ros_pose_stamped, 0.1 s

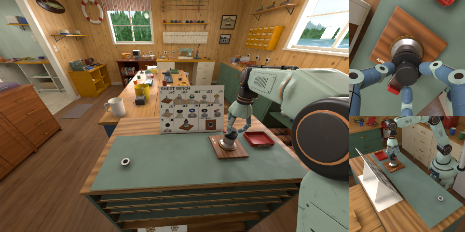R 500 -104 144, 1 0 -100, -100 -9 -1, 42, tips 0 -29 147, 25 15 147, -25 15 147. Base. Head -2 34. Camera 70 207 523, 82 -3 -57, -4 -100 0
pose: {position: {x: 0.5003, y: -0.1044, z: 0.1443}, orientation: {x: -0.738, y: 0.675, z: -0.003, w: 0.002}}
gripper: {position: 0.0419}
thumb: {thumb_x: 0.0000, thumb_y: -0.0288, thumb_z: 0.1469}
index: {index_x: 0.0249, index_y: 0.0147, index_z: 0.1466}
middle: {middle_x: -0.0252, middle_y: 0.0147, middle_z: 0.1470}
base: {forward: 0.0000, left: 0.0000, turn_left: 0.000}
head: {pan: -0.039, tilt: 0.602}

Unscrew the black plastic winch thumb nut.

pose: {position: {x: 0.5003, y: -0.1044, z: 0.1423}, orientation: {x: -0.717, y: 0.697, z: -0.003, w: 0.002}}
gripper: {position: 0.0415}
index: {index_x: 0.0248, index_y: 0.0146, index_z: 0.1467}
middle: {middle_x: -0.0250, middle_y: 0.0147, middle_z: 0.1470}
base: {forward: 0.0001, left: 0.0001, turn_left: 0.000}
